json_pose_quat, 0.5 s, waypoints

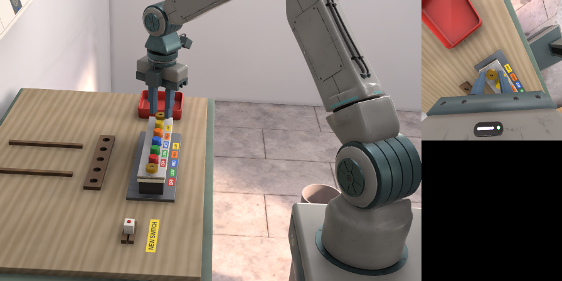R 447 -427 967, 1 0 -100, -87 49 0, 30. Base. Camera 378 915 1661, -3 -87 -50, -100 1 5
{"arm": {"position": [0.447, -0.427, 0.967], "rotation": [0.002, -0.504, 0.864, -0.001], "gripper": 0.030}, "base": [0.000, 0.000, 0.000]}

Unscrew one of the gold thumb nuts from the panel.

{"arm": {"position": [0.447, -0.427, 0.969], "rotation": [0.002, 0.053, 0.999, -0.002]}}
